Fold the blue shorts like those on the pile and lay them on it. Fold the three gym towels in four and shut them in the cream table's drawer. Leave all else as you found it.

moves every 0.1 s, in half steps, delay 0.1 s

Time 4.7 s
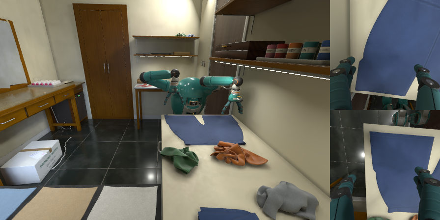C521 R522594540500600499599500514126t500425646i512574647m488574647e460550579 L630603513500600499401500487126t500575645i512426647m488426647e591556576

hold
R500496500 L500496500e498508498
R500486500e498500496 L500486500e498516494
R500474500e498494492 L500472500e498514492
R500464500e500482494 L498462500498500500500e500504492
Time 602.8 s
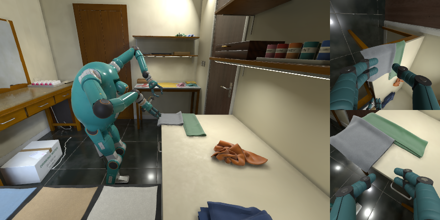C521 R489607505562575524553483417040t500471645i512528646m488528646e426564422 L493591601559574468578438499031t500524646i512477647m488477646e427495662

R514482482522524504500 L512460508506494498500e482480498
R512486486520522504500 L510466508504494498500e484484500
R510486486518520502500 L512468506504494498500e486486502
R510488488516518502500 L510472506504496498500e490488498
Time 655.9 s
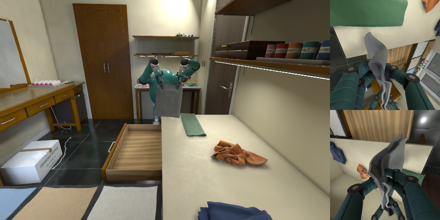C521 R498564549530583453498550587000t500490646i512506647m488506648e450564627 L528564550472583452501450413000t500505645i512486644m488490648e581529642

hold
hold
hold
hold
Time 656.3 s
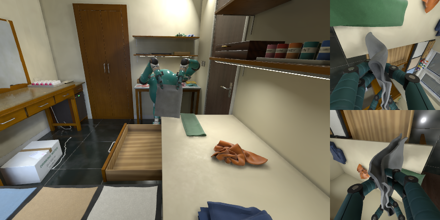C521 R498564549530583453498550587000t500490646i512506647m488506648e450564627 L528564550472583452501450413000t500505645i512486644m488490648e581529642

hold
hold
R500500502 L502500502 B501500500
R500500506 L502500504 B502499500
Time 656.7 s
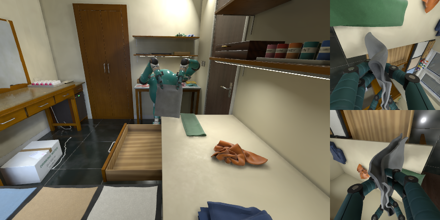C521 R498564549530583453498550587000t500490646i512506647m488506648e450564627 L528564550472583452501450413000t500505645i512486644m488490648e581529642

R500500506 L504500506 B503499500
R500500508 L504500508 B504499500
R502500510 L504500510e508488510 B506498500
R504500512 L506500512 B507498500
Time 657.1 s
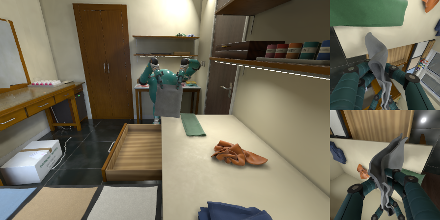C521 R498564549530583453498550587000t500490646i512506647m488506648e450565625 L528564550472583452501450413000t500505645i512486644m488490648e583528641

R502500514 L506500514 B507498500
R504500516 L508500516 B507498500
R506498518 L508500518 B508497500
R505498520 L507500520 B510497500
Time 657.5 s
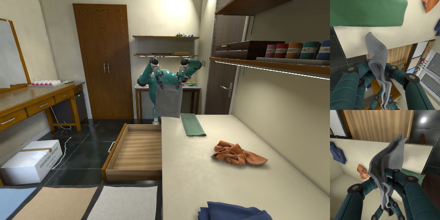C521 R498564549530583453498550586000t500490646i512506647m488506648e448567622 L528564550472583452501450414000t500505645i512486644m488490648e585526640

R503500522 L505500522 B511497500
R505502522 L507500522 B512496500
R507500524 L509500524 B512496500
R505500526 L509500526 B512496500
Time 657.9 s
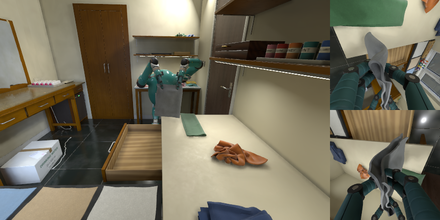C521 R498564549530583452498550586000t500490646i512506647m488506648e446570617 L528564550472583452501450414000t500505645i512486644m488490648e588525639

R507500528 L509500528 B513496500
R509500528 L509500528 B514496500
R507500528 L509500528e519488521 B515496500
R507500530 L509500530 B515495500
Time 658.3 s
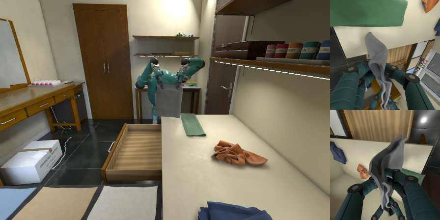C521 R498564549530583452498550586000t500490646i512506647m488506648e444572612 L528564550472583451501450414000t500505645i512486644m488490648e591524636

R509498532 L509498532 B515495501
R509498532 L509500532 B515495501
R509500532 L511500532 B516495500
R509500532 L509500532 B516495500
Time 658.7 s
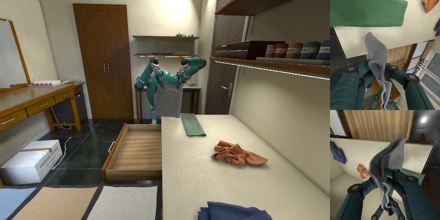C521 R498564550530583452498550586000t500490646i512506647m488506648e443575605 L528564550472583451501450414000t500505645i512486644m488490648e594522634

R507500532e494502500 L509500534 B516495500
R507500534e482498500 L509500534 B516495500
R509500534e480494499 L509498534 B516495500
R509500532e484494500 L509500532 B517495500
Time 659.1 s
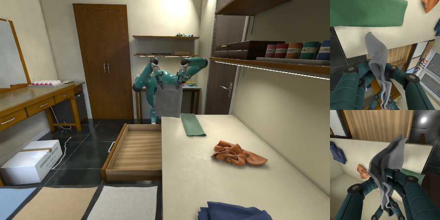C521 R498565550530583452498550586000t500490646i512506647m488506648e439576598 L528564550472583451501450414000t500505645i512486644m488490648e597521632

R509498532e486492500 L509500532 B517495500
R509498532e488490500 L509500532 B516495500
R507498532e490490500 L511500532 B515495500
R507500532e490492500 L509498534 B515495500
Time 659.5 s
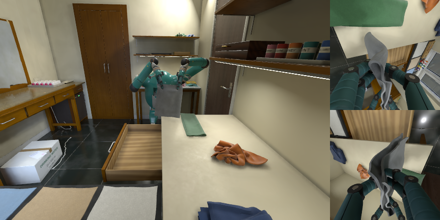C521 R498564550530583452498550586000t500490646i512506647m488506648e434574591 L528564550472583451501450414000t500505645i512486644m488490648e600521629

R507500530e492492500 L509500532 B515495500
R507500528e494490500 L509500528 B515496500
R507500528e494490500 L507500528 B514496500
R509500528e496490500 L509500528 B514496500
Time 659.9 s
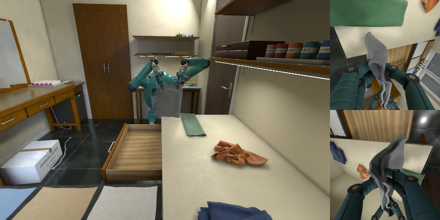C521 R498564550530583453498550586000t500490646i512506647m488506648e430572584 L528564550472583451501450414000t500505645i512486644m488490648e602521627

R507498528e498490500 L507500526 B513496500
R505498526e498490500 L507500524 B512496500
R505500522e498492500 L507500524 B512496500
R505500522e498492500 L505498524 B511497500
